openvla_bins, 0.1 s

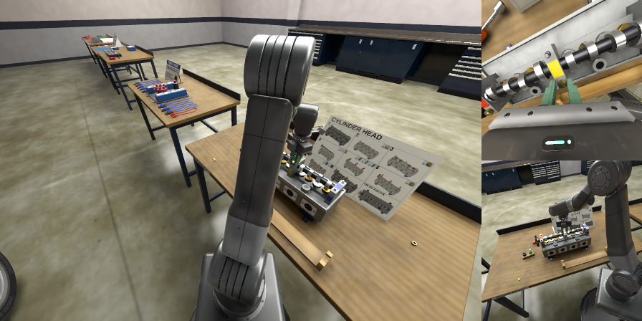R 237 4 764, 0 75 66, 34 62 -71, 21. Base. Camera 703, 0 -75 -66

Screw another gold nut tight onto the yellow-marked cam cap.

128 128 128 128 127 127 0 128 128 128
